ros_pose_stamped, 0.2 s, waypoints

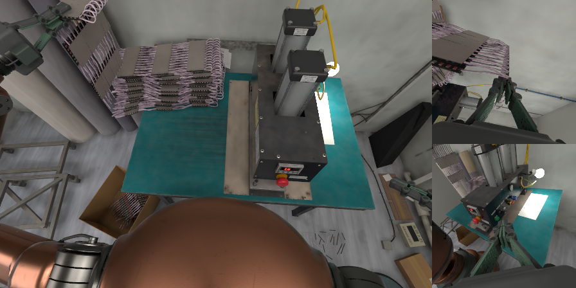R 306 -476 1082, 66 56 -50, 64 -76 0, 0. L 625 429 1312, 89 -46 3, -3 1 100, 6. Camera 110 5 1637, 46 3 -89, 7 -100 0
right_pose: {position: {x: 0.3059, y: -0.4763, z: 1.0819}, orientation: {x: -0.813, y: -0.297, z: -0.471, w: 0.171}}
right_gripper: {position: 0.0000}
left_pose: {position: {x: 0.6248, y: 0.4291, z: 1.3123}, orientation: {x: 0.594, y: 0.360, z: 0.373, w: 0.615}}
left_gripper: {position: 0.0058}

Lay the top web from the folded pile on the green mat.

right_pose: {position: {x: 0.3058, y: -0.4762, z: 1.0820}, orientation: {x: -0.813, y: -0.297, z: -0.471, w: 0.171}}
right_gripper: {position: 0.0001}
left_pose: {position: {x: 0.5695, y: 0.4344, z: 1.2980}, orientation: {x: 0.598, y: 0.349, z: 0.368, w: 0.621}}
left_gripper: {position: 0.0009}
